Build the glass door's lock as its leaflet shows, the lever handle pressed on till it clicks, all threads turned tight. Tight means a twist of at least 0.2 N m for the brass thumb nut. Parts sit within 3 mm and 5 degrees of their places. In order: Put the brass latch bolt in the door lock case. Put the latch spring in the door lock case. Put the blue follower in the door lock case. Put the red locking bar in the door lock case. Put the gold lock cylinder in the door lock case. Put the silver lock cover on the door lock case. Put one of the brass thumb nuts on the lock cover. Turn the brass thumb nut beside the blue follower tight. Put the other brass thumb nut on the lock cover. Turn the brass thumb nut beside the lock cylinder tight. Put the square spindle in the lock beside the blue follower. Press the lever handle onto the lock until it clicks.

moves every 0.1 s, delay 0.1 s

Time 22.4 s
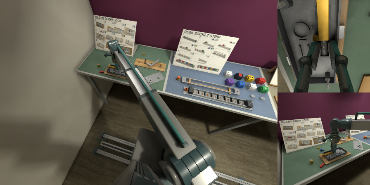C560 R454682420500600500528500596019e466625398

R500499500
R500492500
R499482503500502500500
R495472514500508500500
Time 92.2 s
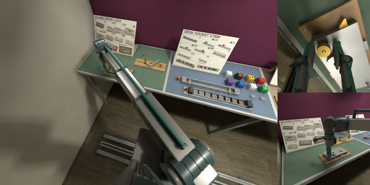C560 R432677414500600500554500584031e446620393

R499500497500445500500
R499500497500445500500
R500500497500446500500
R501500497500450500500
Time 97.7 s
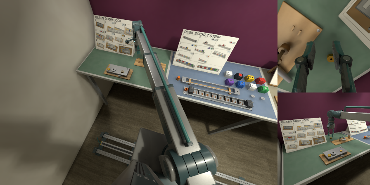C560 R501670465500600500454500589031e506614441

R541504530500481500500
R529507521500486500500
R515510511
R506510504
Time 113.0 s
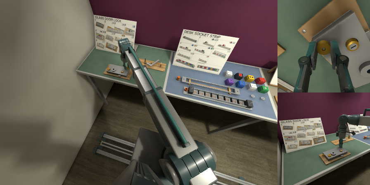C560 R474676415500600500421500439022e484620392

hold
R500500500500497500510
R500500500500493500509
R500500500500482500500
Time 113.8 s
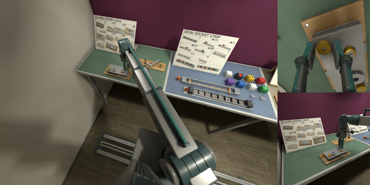C560 R474676415500600500462500408031e484620392

R500500500500434500500
R500500500500433500500
R500500500500433500500
R500500500500433500500
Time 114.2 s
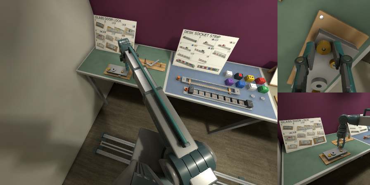C560 R474676415500600500541500409031e484620392

R500500500500433500500
R500500500500433500500
R500500500500433500500
R500500500500433500500
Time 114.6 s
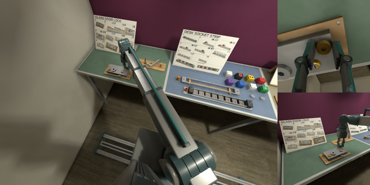C560 R474676415500600500591500459031e484620392

R500500500500433500500
R500500500500433500500
R500500500500433500500
R500500500500433500500
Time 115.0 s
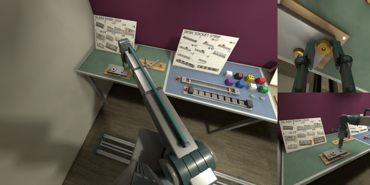C560 R474676415500600500587500548031e484620392

R500500500500433500500
R500500500500433500500
R500500500500433500500
R500500500500433500500
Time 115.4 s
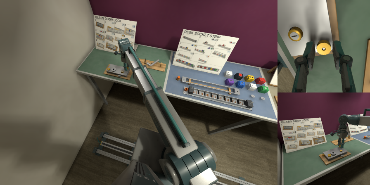C560 R474676415500600500524500597031e484620392

R500500500500434500500
R500500500500440500500
R500500500501449500500
R500500500501467500500
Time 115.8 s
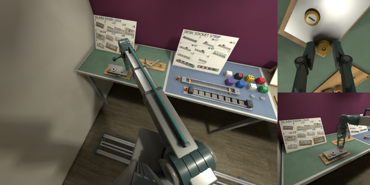C560 R474676415500600500452500587031e484620392

R500500500500484500500
R500500500500495500500
hold
hold
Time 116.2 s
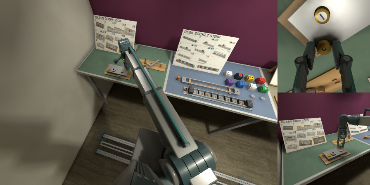C560 R474676415500600500439500580031e484620392

R500500500500501500469
R500500500500504500500
R500500500500513500500
R500500500500526500500
R500500500500543500500
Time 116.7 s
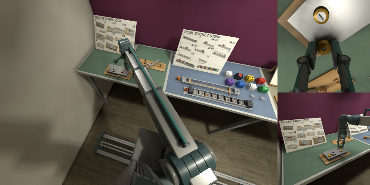C560 R474676415500600500447500585023e484620392

R500500500500556500500
R500500500500564500500
R500500500500567500500
R500500500500568500500
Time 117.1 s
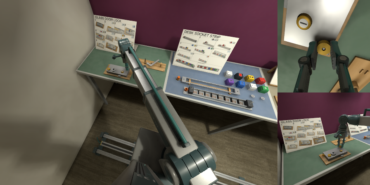C560 R474676415500600500502500600022e484620392

R500500500500568500500
R500500500500568500500
R500500500500568500500
R500500500500568500500
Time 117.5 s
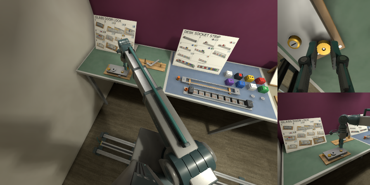C560 R474676415500600500575500566022e484620392

R500500500500568500500
R500500500500568500500
R500500500500569500500
R500500500500569500500
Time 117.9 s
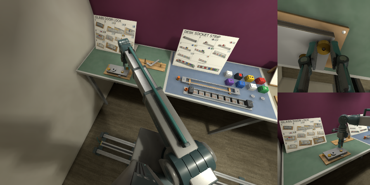C560 R474676415500600500599500488022e484620392

R500500500500569500500
R500500500500568500500
R500500500500568500500
R500500500500568500500
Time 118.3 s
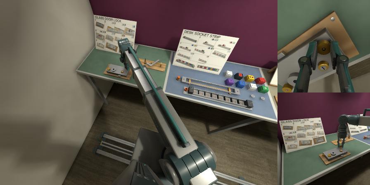C560 R474676415500600500557500418022e484620392

R500500500500568500500
R500500500500568500500
R500500500500567500500
R500500500500561500500
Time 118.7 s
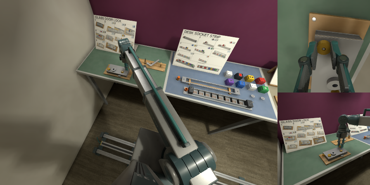C560 R474676415500600500477500403022e484620392

R500500500500552500500
R500500500500534500500
hold
hold
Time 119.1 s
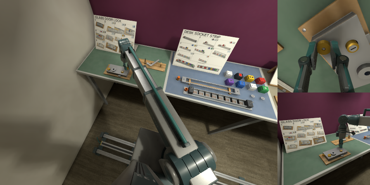C560 R474676415500600500422500438022e484620392

hold
hold
R500500500500497500510
R500500500500492500509
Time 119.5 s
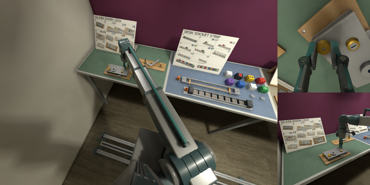C560 R474676415500600500421500439022e484620392

R500500500500482500500
R500500500500469500500
R500500500500455500500
R500500500500443500500
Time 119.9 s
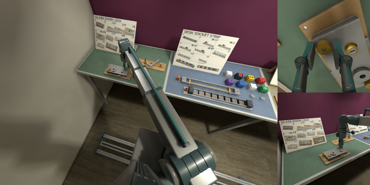C560 R474676415500600500439500421032e484620392

R500500500500437500500
R500500500500434500500
R500500500500434500500
R500500500500433500500
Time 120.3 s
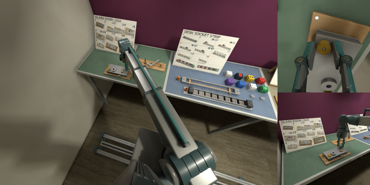C560 R474676415500600500521500402031e484620392

R500500500500433500500
R500500500500433500500
R500500500500434500500
R500500500500434500500
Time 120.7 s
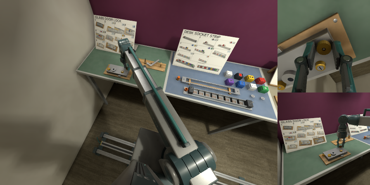C560 R474676415500600500586500449031e484620392

R500500500500434500500
R500500500500433500500
R500500500500433500500
R500500500500433500500
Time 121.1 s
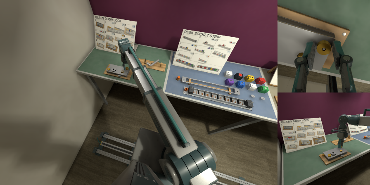C560 R474676415500600500598500518031e484620392

R500500500500434500500
R500500500500434500500
R500500500500434500500
R500500500500433500500
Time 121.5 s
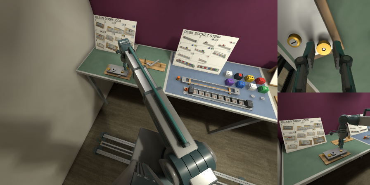C560 R474676415500600500554500584031e484620392

R500500500500433500500
R500500500500433500500
R500500500500434500500
R500500500500434500500
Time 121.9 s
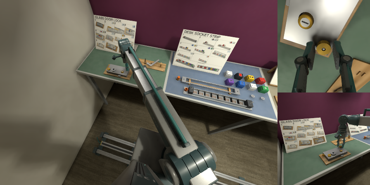C560 R474676415500600500466500594031e484620392

R500500500500434500500
R500500500500435500500
R500500500500440500500
R500500500500449500500
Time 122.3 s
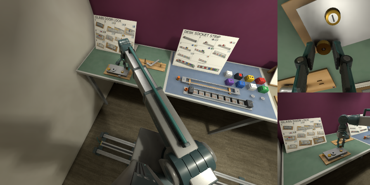C560 R474676415500600500413500550031e484620392

R500500500501467500500
R500500500501484500500
hold
hold
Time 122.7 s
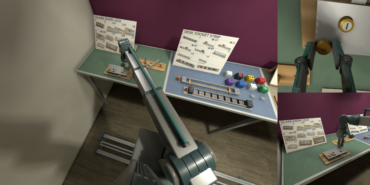C560 R474676415500600500401500513031e484620392

hold
R500500500500501500469
R500500500500504500500
R500500500500513500500
R500500500500526500500
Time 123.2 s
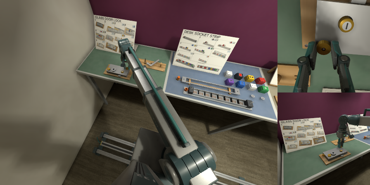C560 R474676415500600500402500519023e484620392

R500500500500542500500
R500500500500556500500
R500500500500564500500
R500500500500567500500
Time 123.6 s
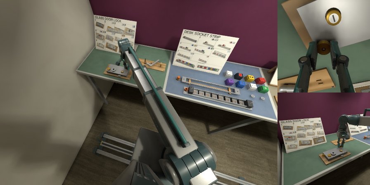C560 R474676415500600500423500564022e484620392

R500500500500567500500
R500500500500567501500
R500500500500567501500
R500500500500568500500
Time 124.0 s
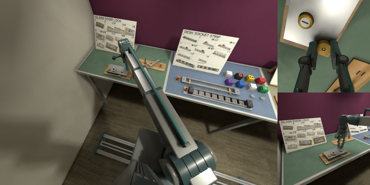C560 R474677415500600500495500600022e484620392

R500500500500568500500
R500500500500568500500
R500500500500567500500
R500500500500567500500
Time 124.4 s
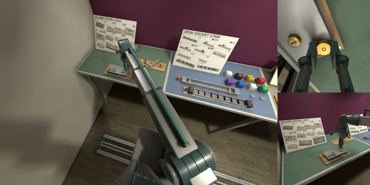C560 R474677415500600500571500571022e484620392

R500500500500567500500
R500500500500568500500
R500500500500568500500
R500500500500568500500
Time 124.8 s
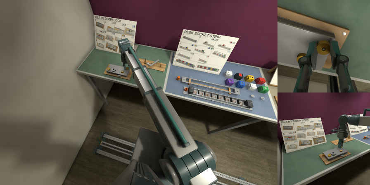C560 R474677415500600500600500496022e484620392

R500500500500567500500
R500500500500567500500
R500500500500567500500
R500500500500568500500
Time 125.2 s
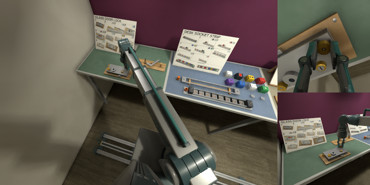C560 R474677415500600500564500424022e484620392

R500500500500568500500
R500500500500568500500
R500500500500567500500
R500500500500566500500
